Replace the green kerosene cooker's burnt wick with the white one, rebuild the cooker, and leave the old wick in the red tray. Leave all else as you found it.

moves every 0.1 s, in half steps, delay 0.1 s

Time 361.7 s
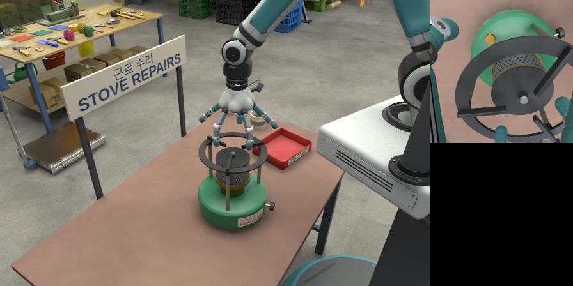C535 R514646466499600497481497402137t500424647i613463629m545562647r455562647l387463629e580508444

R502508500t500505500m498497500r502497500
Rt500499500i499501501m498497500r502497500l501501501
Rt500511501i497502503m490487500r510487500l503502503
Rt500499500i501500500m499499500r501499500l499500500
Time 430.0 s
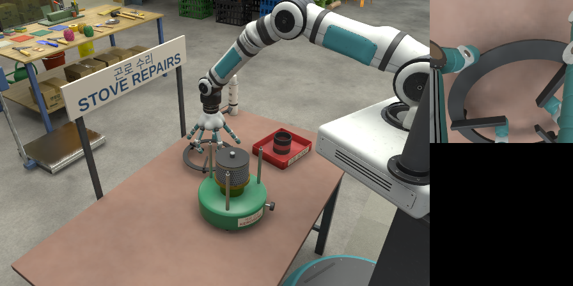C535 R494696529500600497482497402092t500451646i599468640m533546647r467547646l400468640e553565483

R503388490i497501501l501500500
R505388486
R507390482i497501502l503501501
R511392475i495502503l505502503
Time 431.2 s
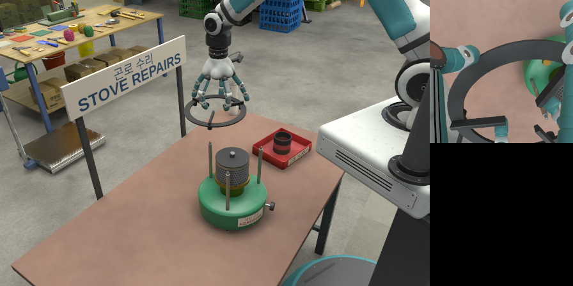C535 R502636503499600498481498402092t500451646i590471645m533546647r466546646l411471645e573518460

R532476404
R532492402
R532508402
R531524408
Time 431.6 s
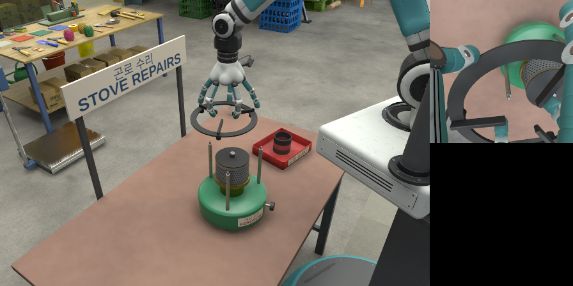C535 R509633482499600498482498402092t500451646i590471645m533546647r466546646l411471645e581509449

R529538418
R522542439
R514538465
R505526488
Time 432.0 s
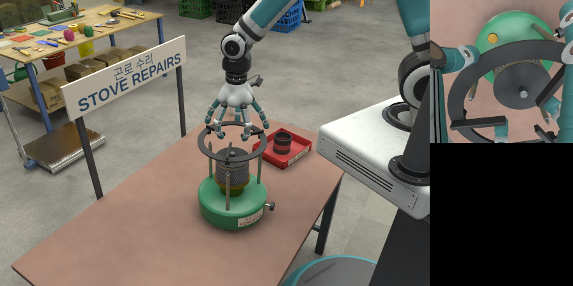C535 R514642467500600498482498402092t500451646i590471645m533546647r466546646l411471645e582507443

R504508498
R502496500
hold
hold
R502500500496502502500
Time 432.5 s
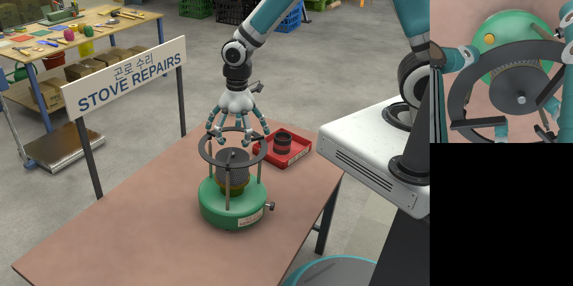C535 R514645466500600497482497402092t500451646i590471645m533546647r466546646l411471645e580508444

R504508498
R504510498
R502510498
R502510500
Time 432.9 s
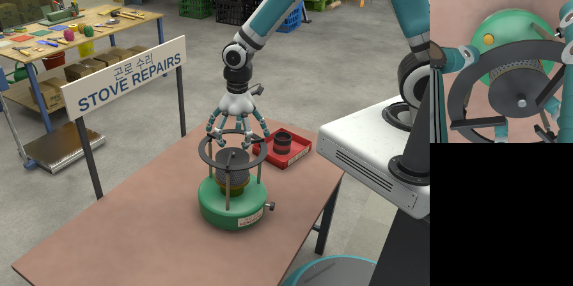C535 R514648466499600497481496402092t500451646i590471645m533546647r466546646l411471645e579509444

R504508500
R504502500
hold
hold
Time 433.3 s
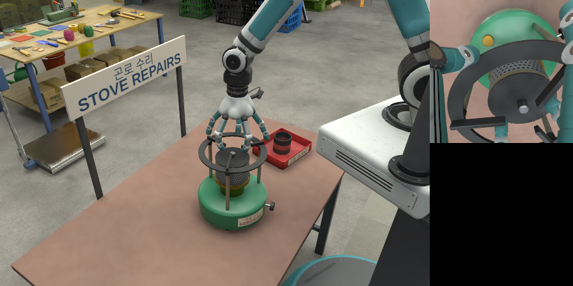C535 R514650466499600496481496402092t500451646i590471645m533546646r466546646l411471645e577510445

R502498500500500500500t500515497m492488498r508488498
Rt500500501m500499500r501500500
Rt500499500m500501500r500501500
R502498500500500500500m500501500
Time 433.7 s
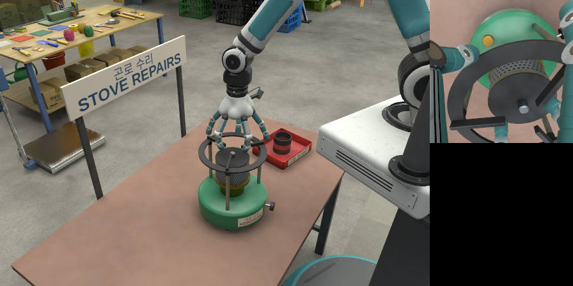C535 R514650466499600496481496402096t500449647i590471645m534547647r466548646l411471645e577510445

Rt500500499r499500500
Rm501500500r499500500
R504496498t500495500i501500499m503503500r497503500l498499499
R504492498t500487500i512496493m505507500r495507500l489496494
R502480500t500485500i516495490m506509500r494509500l484495491
R502466500t500487500i517495488m506509500r494509500l485495490
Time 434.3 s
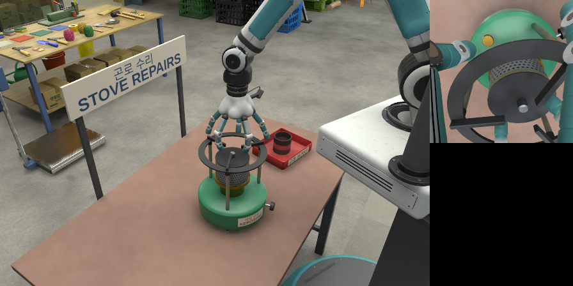C535 R514649466499600496481496402106t500443646i593470644m537550647r463551646l408470643e577510445

R504444500t500489500i511496491m506509500r494509500l488496491
R510424497t500490500i508497493m506509500r494509500l491497493
R526416492t500490500m507509500r493509500l494498495
R543420485t500490500m507509500r493509500
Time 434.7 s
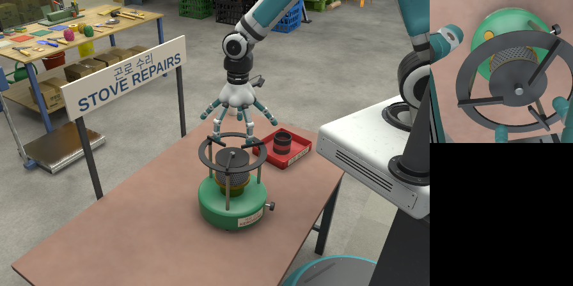C535 R514638466499600496481496402135t500426646i610464632m544562647r455562647l390465632e585505442

R559430481t500492501i502500499m506508500r494508500
R565444480t500494501i501500499m504505500
R555462485t500493500
R539478490
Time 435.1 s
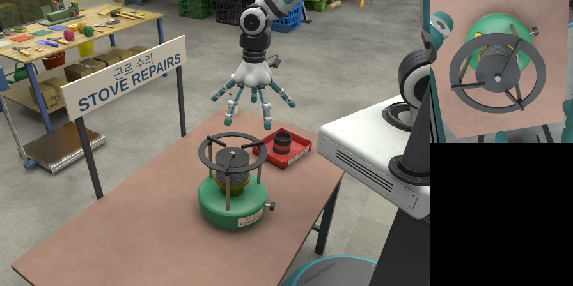C535 R526623462499600496481496402158t500415647i613463629m552572647r447573646l388464630e603499436

R520490495
R506496498
hold
hold
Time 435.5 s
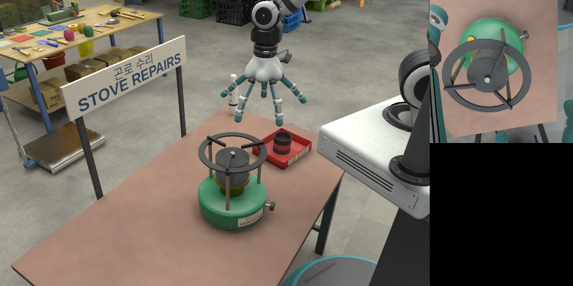C535 R531620460499600496481496402158t500410647i612464629m553573647r447573647l388464630e609498433

hold
hold
hold
hold
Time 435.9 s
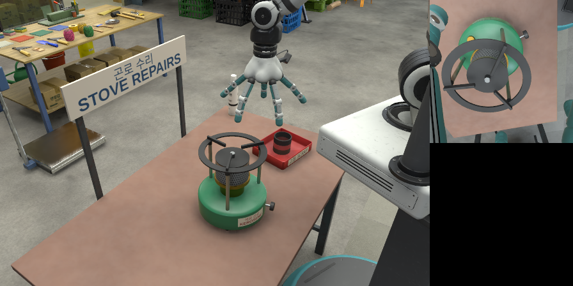C535 R531620460499600496481496402158t500410647i612464629m553573647r447573647l388464630e609498433

hold
hold
hold
hold
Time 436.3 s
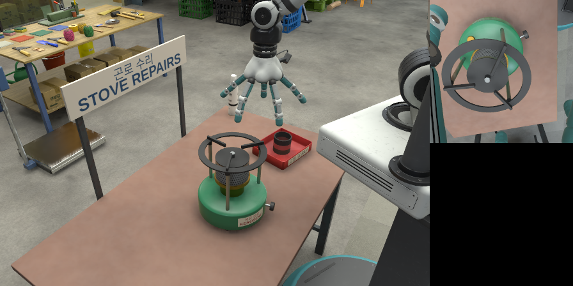C535 R531620460499600496481496402158t500410647i612464629m553573647r447573647l388464630e609498433

done
